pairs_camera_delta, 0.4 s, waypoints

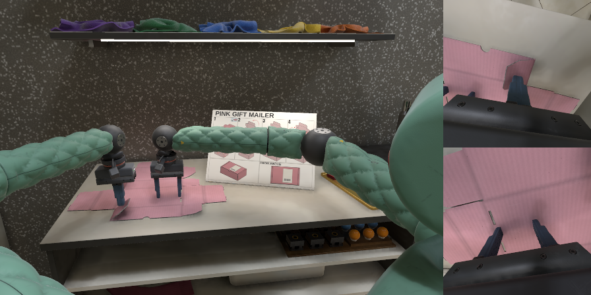R -189 166 1048, 0 95 32, -99 4 -12, 64. L -323 172 936, 4 94 33, -99 8 -9, 0. Base. Camera 505, 0 -95 -32

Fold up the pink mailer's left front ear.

R: position x=+0 y=+13 z=+4 rotation rx=-0.3 ry=+0.0 rz=+0.1 grip=+1 | L: position x=+11 y=+22 z=+9 rotation rx=-0.7 ry=-0.8 rz=+2.4 | base forward=+0 left=+0 turn_left=+0.0
